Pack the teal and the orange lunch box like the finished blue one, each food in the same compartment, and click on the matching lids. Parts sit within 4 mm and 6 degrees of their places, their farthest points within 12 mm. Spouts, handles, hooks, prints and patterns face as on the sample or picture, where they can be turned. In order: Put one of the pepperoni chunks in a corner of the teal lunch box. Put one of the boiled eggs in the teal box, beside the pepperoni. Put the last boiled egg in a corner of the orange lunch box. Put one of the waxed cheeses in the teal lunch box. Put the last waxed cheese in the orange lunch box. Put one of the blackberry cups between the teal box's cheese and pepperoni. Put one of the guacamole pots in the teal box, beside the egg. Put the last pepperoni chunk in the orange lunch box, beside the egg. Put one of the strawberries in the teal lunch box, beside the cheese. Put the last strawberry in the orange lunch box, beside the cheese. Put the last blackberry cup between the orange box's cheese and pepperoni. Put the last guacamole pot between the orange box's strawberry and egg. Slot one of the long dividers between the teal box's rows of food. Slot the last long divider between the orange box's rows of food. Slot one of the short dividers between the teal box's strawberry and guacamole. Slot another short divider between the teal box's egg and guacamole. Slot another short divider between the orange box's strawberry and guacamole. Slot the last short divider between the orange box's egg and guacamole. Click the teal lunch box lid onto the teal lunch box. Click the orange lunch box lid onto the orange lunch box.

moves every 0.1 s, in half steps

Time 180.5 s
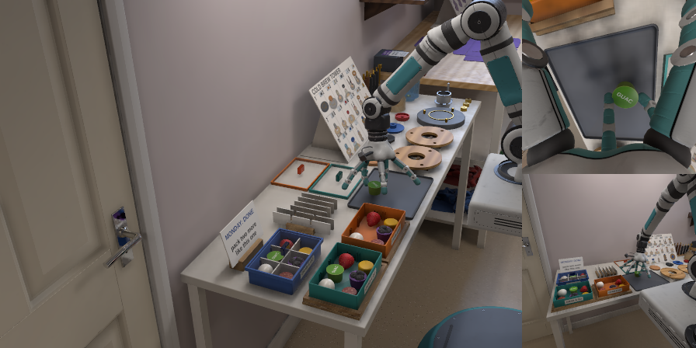C527 R585728660503597478505522597120t500381627i612464629m535549647r485520656l388464629e646595638

R496418486498516501500
R483436451500528500500
R469468413500536500500
R461490397500542500500
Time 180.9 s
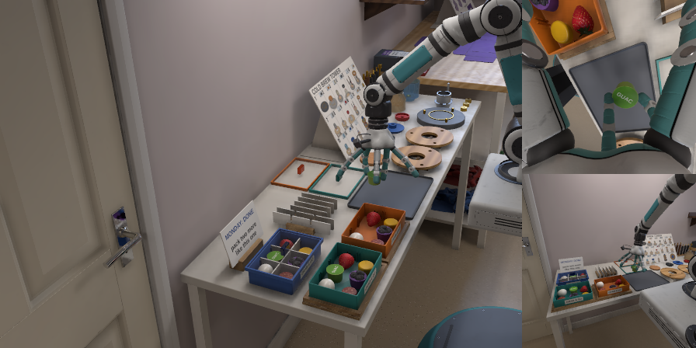C527 R581715649498597477524522594120t500381627i612464629m535549647r485520656l388464629e654591631

R458496394500546500500
R460498393498548501500
R460498393498548501500
R460498393498546501500
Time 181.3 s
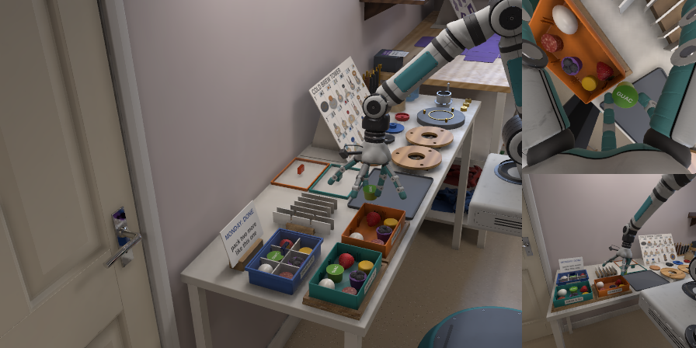C527 R571715626491598480556522580120t500381627i612464629m534549647r485520656l388464629e655590624

R459500395498544501500
R462508403498536501500
R467516419499528503500
R482524452499516503500
